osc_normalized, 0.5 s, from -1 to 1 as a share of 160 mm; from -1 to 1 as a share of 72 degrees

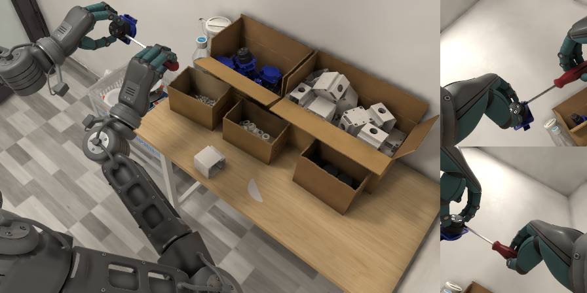R 506 -63 1021, 96 15 -24, 24 3 97, 18, tips 15 30 123, 21 64 125, 5 64 125, -12 62 121. L 505 93 1030, 87 -2 -50, -50 2 -87, 27, tips 15 -25 124, 24 -67 125, 6 -67 125, -11 -44 56. Base. Camera 91 -573 1579, 46 39 -80, 65 -76 0

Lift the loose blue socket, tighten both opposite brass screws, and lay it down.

[-0.008, 0.007, 0.003, 0.003, 0.086, 0.000, 0.93, 0.000, 0.000, 0.000, 0.000, 0.000, 0.000, 0.000, 0.000, 0.000, 0.000, 0.000, 0.000, -0.009, -0.002, -0.004, 0.004, -0.079, -0.003, 0.75, 0.003, 0.008, 0.001, 0.000, 0.000, 0.000, 0.000, 0.000, 0.000, 0.000, 0.000, 0.000, 0.000, 0.000, 0.000]
